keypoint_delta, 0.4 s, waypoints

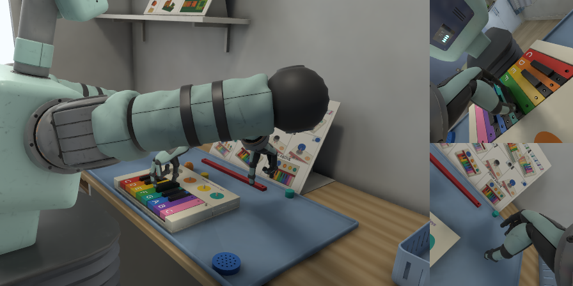R 134 365 838, -1 100 0, 76 0 65, 41, tips 13 3 105, 14 77 106, 5 37 73. L -118 409 888, -3 100 3, 78 1 63, 29, tips 13 -11 104, 13 -66 105, 5 -38 52. Base. Camera 474, 1 32 95, 100 -4 0

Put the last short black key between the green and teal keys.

R500500500470500474530500526t500486499i504512499m499553532 L500500500489500491511500509t501482497i501517496m500500500 B500500500
